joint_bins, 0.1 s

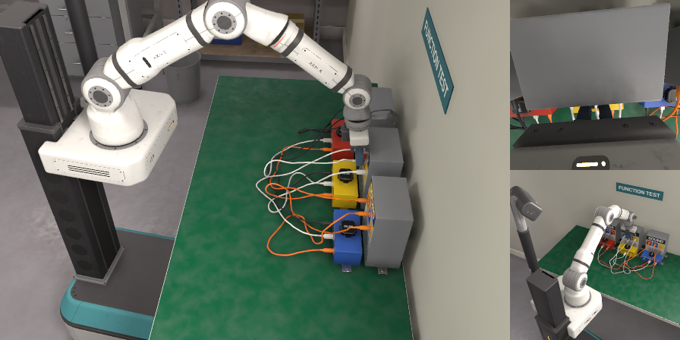R joints -5 51 76 0 45 -3, 744 66 124, 15 2 -99, 14 -99 0, 11. Torso joints 540. Base. Camera 719 -1058 1090, -17 71 -68, 97 23 0

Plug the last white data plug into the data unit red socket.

128 128 128 128 128 128 55 128 128 128 128
